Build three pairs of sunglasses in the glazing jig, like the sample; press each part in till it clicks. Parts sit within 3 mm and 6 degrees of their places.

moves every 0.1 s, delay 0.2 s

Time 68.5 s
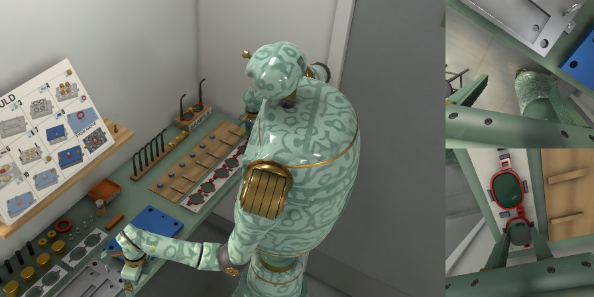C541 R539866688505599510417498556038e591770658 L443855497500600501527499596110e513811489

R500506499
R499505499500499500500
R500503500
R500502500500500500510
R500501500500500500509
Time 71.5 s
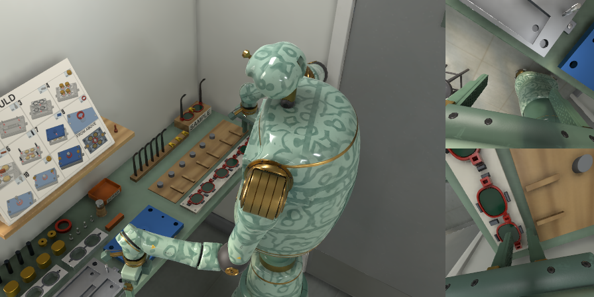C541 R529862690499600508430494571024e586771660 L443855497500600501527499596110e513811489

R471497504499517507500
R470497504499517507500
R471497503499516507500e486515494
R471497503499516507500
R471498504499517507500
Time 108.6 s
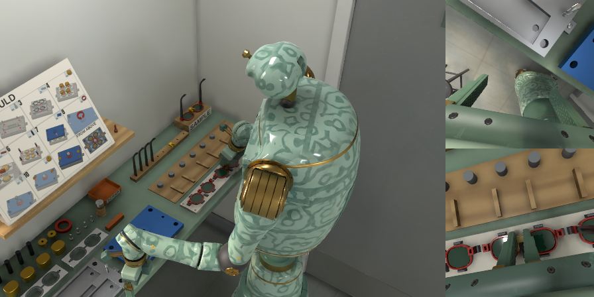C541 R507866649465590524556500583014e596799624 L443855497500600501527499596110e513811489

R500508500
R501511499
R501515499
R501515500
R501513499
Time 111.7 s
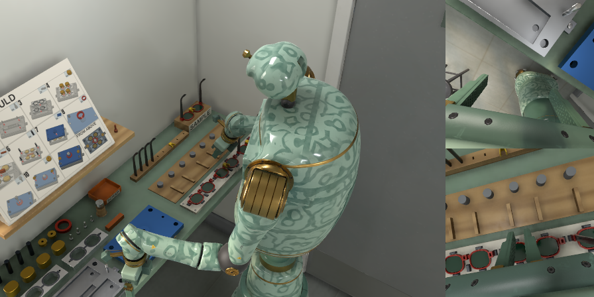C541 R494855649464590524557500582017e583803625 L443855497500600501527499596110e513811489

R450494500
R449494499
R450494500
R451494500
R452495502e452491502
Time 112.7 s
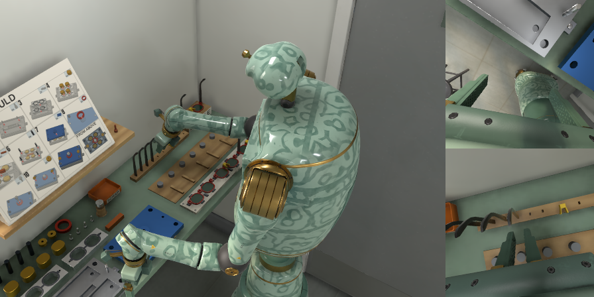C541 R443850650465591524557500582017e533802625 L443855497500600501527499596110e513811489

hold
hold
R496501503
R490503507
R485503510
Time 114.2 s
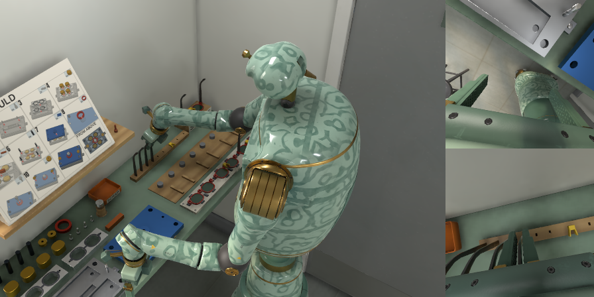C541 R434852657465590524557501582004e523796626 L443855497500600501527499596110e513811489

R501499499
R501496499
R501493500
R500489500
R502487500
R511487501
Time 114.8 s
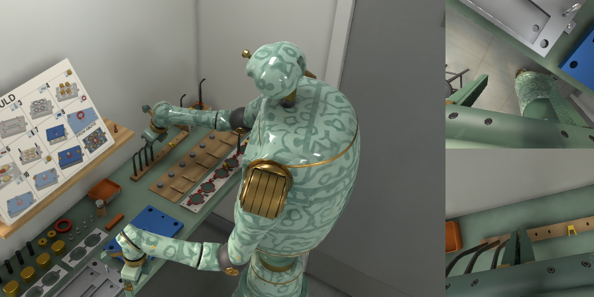C541 R434849657465590524557501582004e524796627 L443855497500600501527499596110e513811489

R523488502
R538492503
R549496503
R555498503
R555498504e554507508
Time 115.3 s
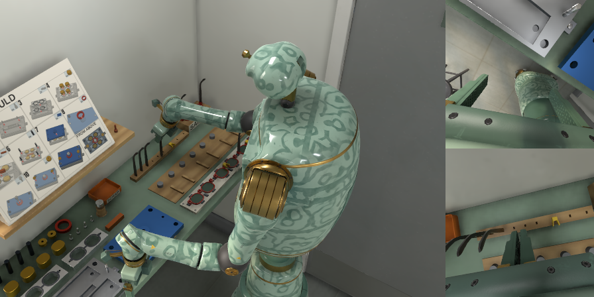C541 R449844658464590524557501582004e539802629 L443855497500600501527499596110e513810489

R555498504
R555499504
R555499503
R555499503
R555499504
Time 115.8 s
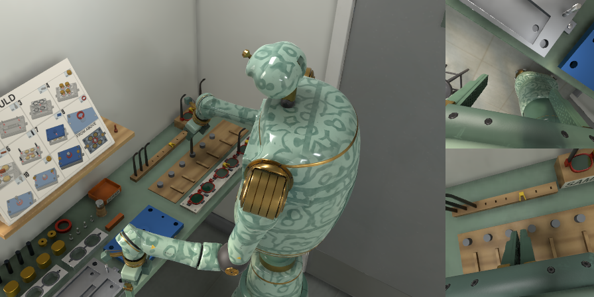C541 R479843660464590524557500582004e570803632 L443855497500600501527499596110e513810489

R555499504
R554499504
R551499504
R542500503
R528501502
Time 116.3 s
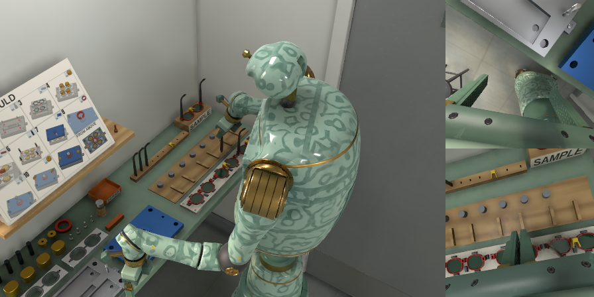C541 R509842662464590524556500583004e599794630 L443855497500600501527499596110e513810489

R514501501
hold
hold
R500500500
R501501500
R501506500
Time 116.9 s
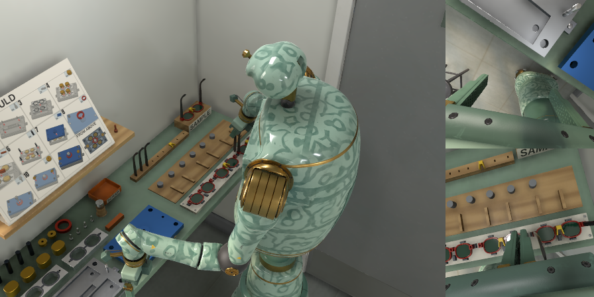C541 R516842663464590524556500583004e605790628 L443855497500600501527499596110e513810489

R500510499
R500511500
R500509500
R501506500
R500504500e498504496
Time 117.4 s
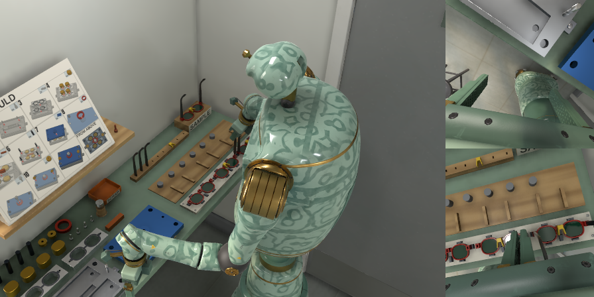C541 R516847663464590524556500583004e605791627 L443855497500600501527499596110e513810489

R500504499
R500503499
hold
R500500500
hold
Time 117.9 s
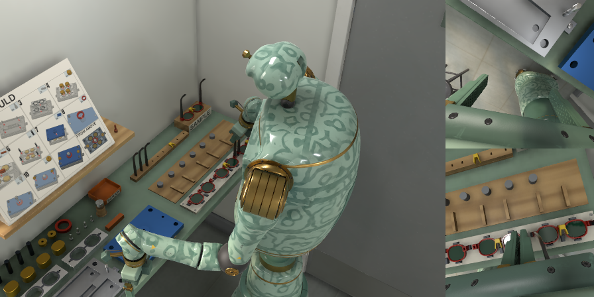C541 R516849663464590524556500583004e604792625 L443855497500600501527499596110e513811489

hold
R500504500
R500508500
R501511500
R501513500
R501514500
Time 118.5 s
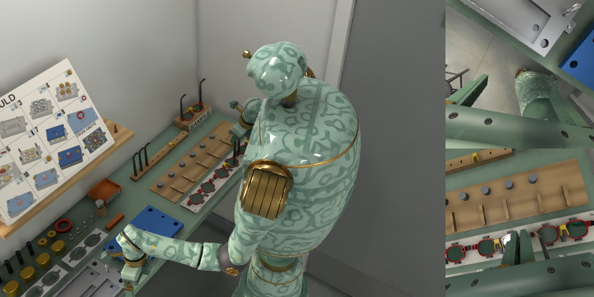C541 R516850663464590525556500583004e604793625 L443855497500600501527499596110e513810489

R500513500
R500507500
R500501500
R500498500
R500497500
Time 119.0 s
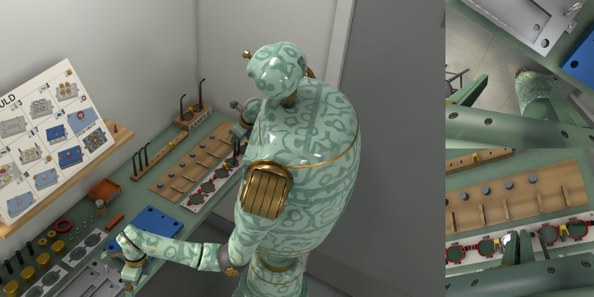C541 R516850663465590524556500583004e604793625 L443855497500600501527499596110e513811489

hold
hold
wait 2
R501501499
R501502499
R500501500500500500510
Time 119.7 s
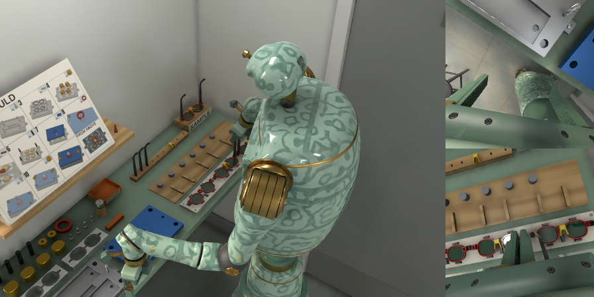C541 R516849663464590524556500583004e604792625 L443855497500600501527499596110e513811489

R500500500500499499509
R500499500
R499495501
R496491503
R490489507
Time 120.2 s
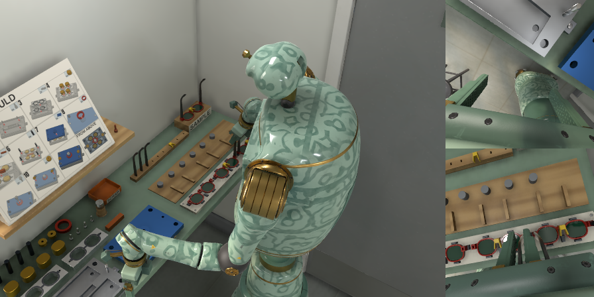C541 R516849663465590524556499583014e604792626 L443855497500600501527499596110e513811489

R485491509
R480497504
R476504497500501500504
R467505490
R457503484
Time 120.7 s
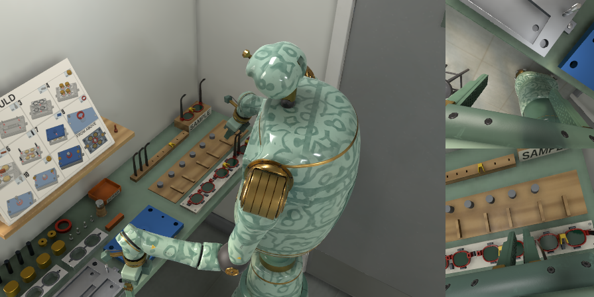C541 R509846665465590524556499583013e596795630 L443855497500600501527499596110e513811489

R451501483
R450501483
R451501482
R451501481
R452501482
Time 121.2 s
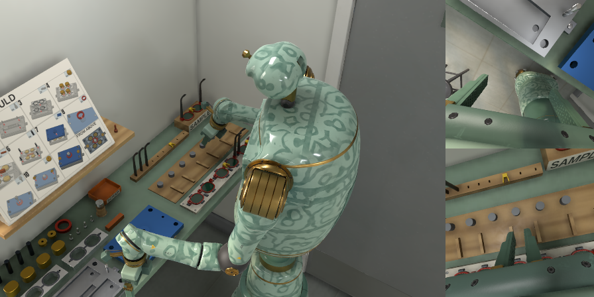C541 R484848657465591525557499582017e571805628 L443855497500600501527499596110e513811489

R451501482
R450501482
R450501482
R451501485
R454502489
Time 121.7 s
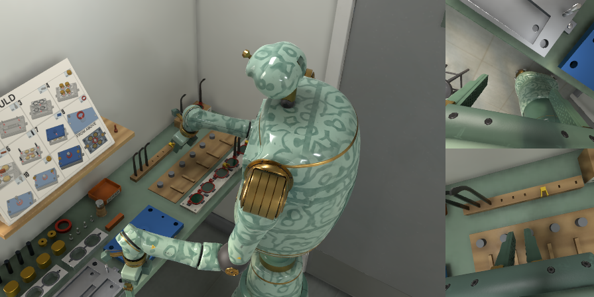C541 R457849647466591524557499582017e545806622 L443855497500600501527499596110e513811489

R465502496
R477502502
R489502504
hold
hold
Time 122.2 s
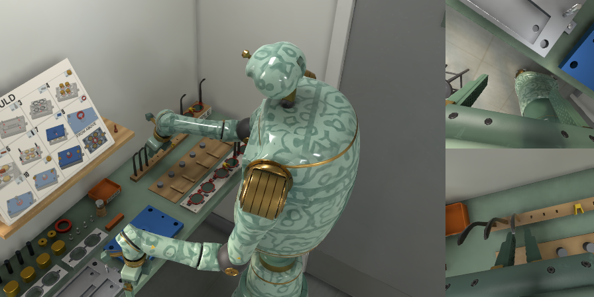C541 R437850644466591524557499582017e528801620 L443855497500600501527499596110e513811489

hold
R496501503500500501500
R490502507
R486503511
R485504511
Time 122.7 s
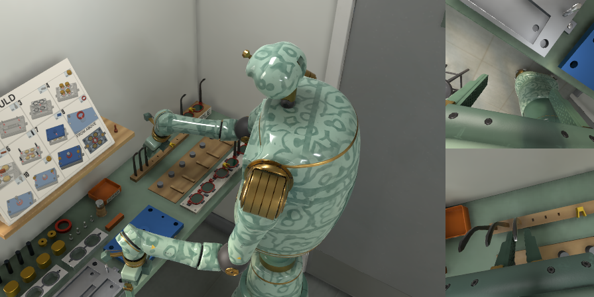C541 R436851645465590524557500582017e526800621 L443855497500600501527499596110e513811489

R488503509
R492501505
R496500502
hold
R500500500
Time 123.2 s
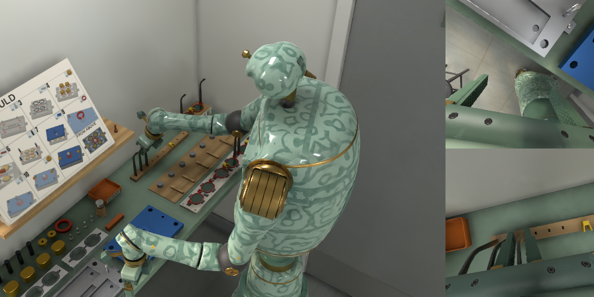C541 R429852649465590524557500582017e519795622 L443855497500600501527499596110e513811489

R501500500499500500483
hold
hold
hold
R500499500
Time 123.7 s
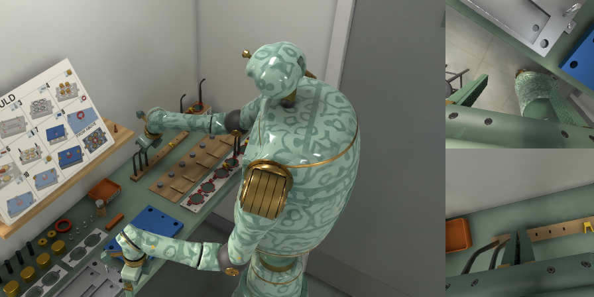C541 R429852650465591523557501582004e519795622 L443855497500600501527499596110e513811489

R500496500
R500493500
R500489500
R502487500
R511487497
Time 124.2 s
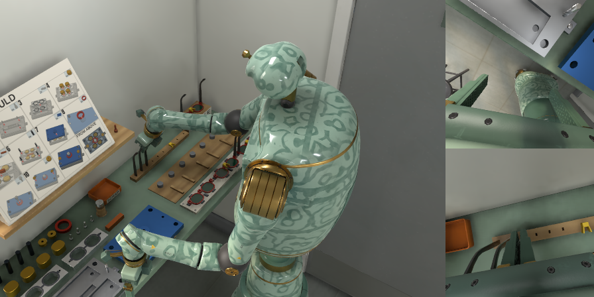C541 R429850650465591523557501582004e519795622 L443855497500600501527499596110e513811489

R522488495
R536491492
R548495489e546521499
R554497488
R553498488
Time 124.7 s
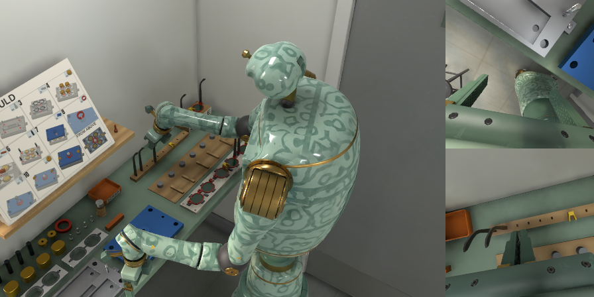C541 R444844646464590524557501582004e535803622 L443855497500600501527499596110e513810489

R553499488
R553499488
R554499487
R553498487
R552498488e552495496
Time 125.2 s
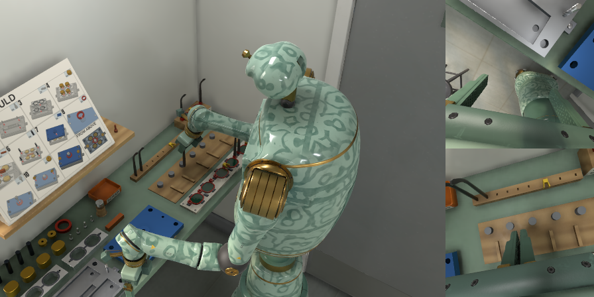C541 R473843640464590524556501583004e563809618 L443855497500600501527499596110e513810489

R551499489
R541500491
R527501493
R514501496
R504501499
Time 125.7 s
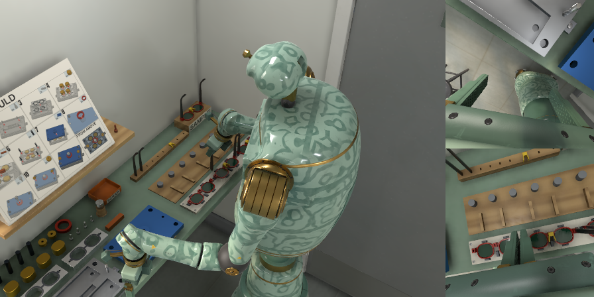C541 R496843634465590524556500583004e587805616 L443855497500600501527499596110e513810489

hold
hold
R500505500
R500510500501500500500
R501510500
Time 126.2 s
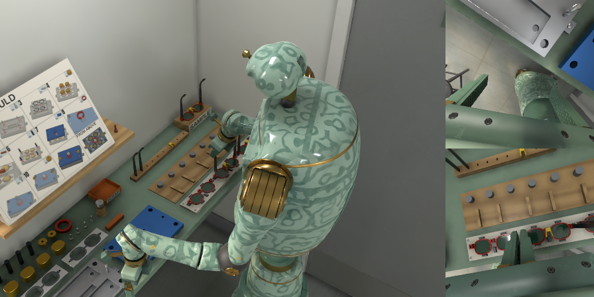C541 R497844634465591524556500583004e588805616 L443855497500600501527499596110e513810489

R501508500
R500507500
R500505500
R500504500
R500503500
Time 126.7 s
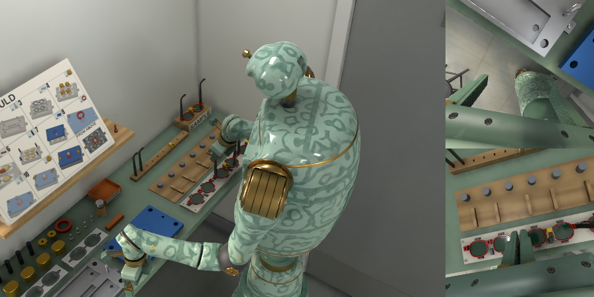C541 R497848634465590525557500583004e589805616 L443855497500600501527499596110e513810489

hold
hold
R500504499
R501508499
R501510500
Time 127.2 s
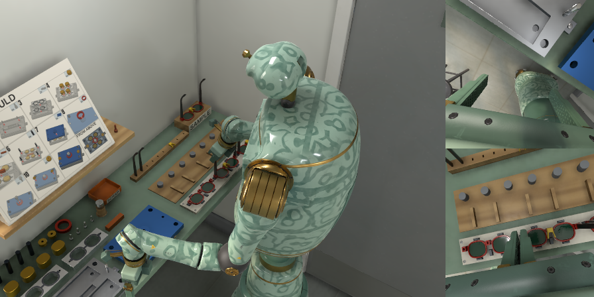C541 R497850634465590525556499583004e589805615 L443855497500600501527499596110e513810489

R501513500
R501514500
R501513500499500499500
R500507500
R501501500
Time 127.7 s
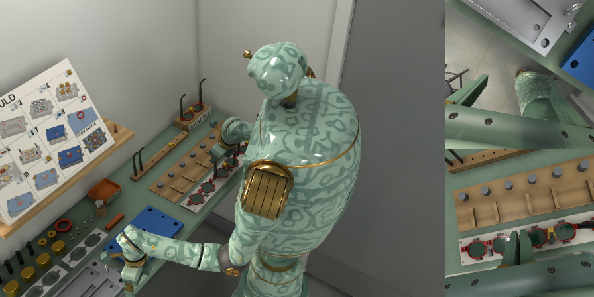C541 R497850634464590525556499583004e589805616 L443855497500600501527499596110e513810489

R501498500
R500497500
R500497500
hold
hold
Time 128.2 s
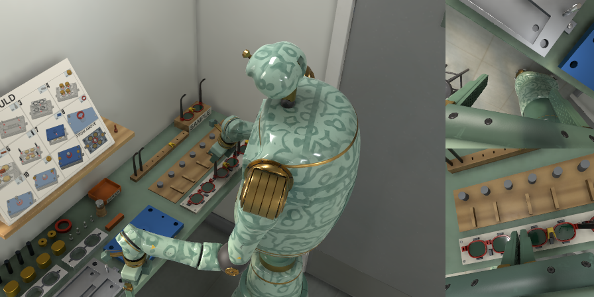C541 R497849634465590524556500583004e589805615 L443855497500600501527499596110e513810489

R500500500
R500501500
R501502499
R501501499500500500510
R500500500500500500509
hold
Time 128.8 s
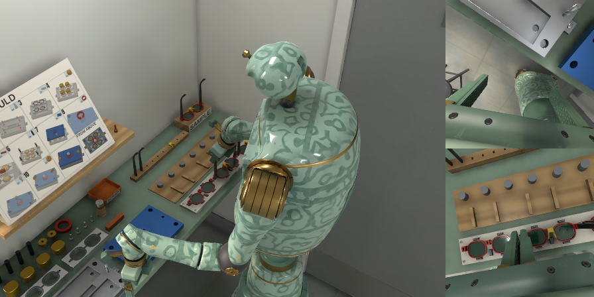C541 R497850634465590524556500583006e589805615 L443855497500600501527499596110e513810489

hold
R500499500
R499495501
R496491503
R489489509
R480490516500500500511
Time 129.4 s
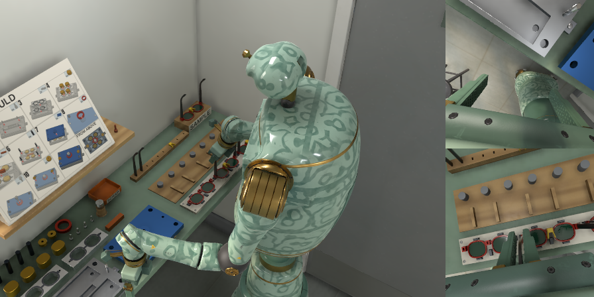C541 R497848635465590524556500583013e588805616 L443855497500600501527499596110e513810489

R471493527e469504519
R466495535e463501524
R464498538
R464502538
R464508538
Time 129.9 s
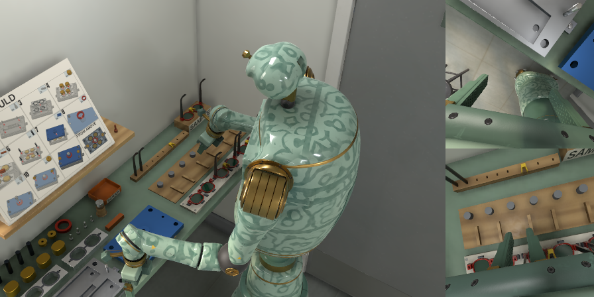C541 R482844648465591524556500583024e570806625 L443855497500600501527499596110e513811489

R465514537
R467521535
R469526533
R470528532
R472527531
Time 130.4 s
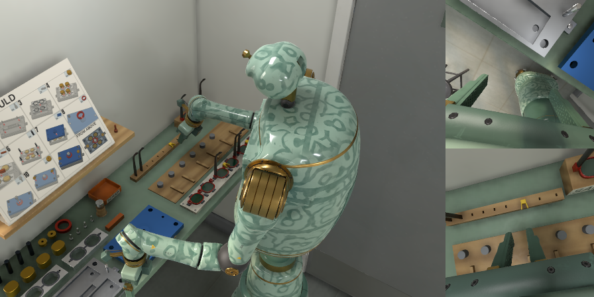C541 R463852668465591524557500582024e549802633 L443855497500600501527499596110e513811489

R479523523
R487518513
R495510505
hold
hold
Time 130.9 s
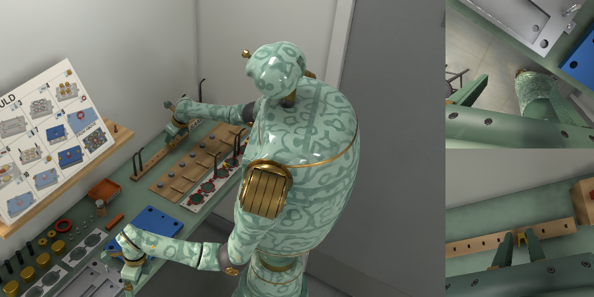C541 R451864680465591524557500582024e533796635 L443855497500600501527499596110e513811489

hold
hold
hold
R500503500
R500506500500499500500
R500507500
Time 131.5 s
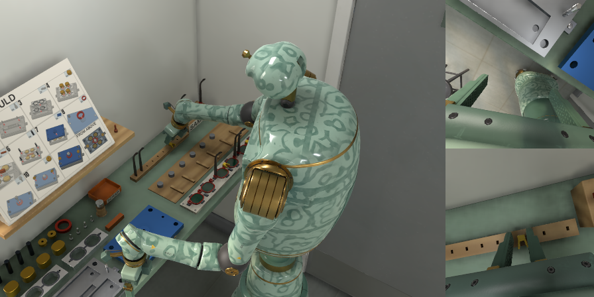C541 R451865680465590524557500582024e533796635 L443855497500600501527499596110e513811489

R500507500
R500504499
R500502499
hold
hold
